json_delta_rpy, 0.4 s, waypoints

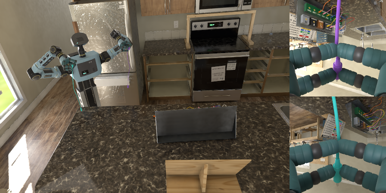R 461 -233 485, 79 21 -58, -26 97 0, 0, tips 19 -4 108, 19 6 108, -19 9 107, -19 -10 107. L 462 306 482, 81 13 -57, -17 99 -1, 0, tips 19 4 107, 19 -5 107, -19 -9 107, -19 9 107. Base. Camera 2043 -649 1146, -70 47 -54, 60 79 -8

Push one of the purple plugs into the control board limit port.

{"right": {"position": {"x": -0.6, "y": -0.9, "z": 0.2}, "thumb": {"thumb_x": 0.0, "thumb_y": 12.0, "thumb_z": -10.8}, "index": {"index_x": 0.0, "index_y": -19.4, "index_z": -19.5}, "middle": {"middle_x": 0.0, "middle_y": -17.5, "middle_z": -16.2}, "ring": {"ring_x": 0.0, "ring_y": 17.8, "ring_z": -15.7}}, "left": {"position": {"x": -0.6, "y": -0.9, "z": 0.5}, "thumb": {"thumb_x": 0.0, "thumb_y": -11.9, "thumb_z": -11.0}, "index": {"index_x": 0.0, "index_y": 17.8, "index_z": -17.5}, "middle": {"middle_x": 0.0, "middle_y": 16.5, "middle_z": -15.8}, "ring": {"ring_x": 0.0, "ring_y": -15.5, "ring_z": -15.2}}, "base": {"forward": 1.1, "left": 3.7, "turn_left": -0.3}}
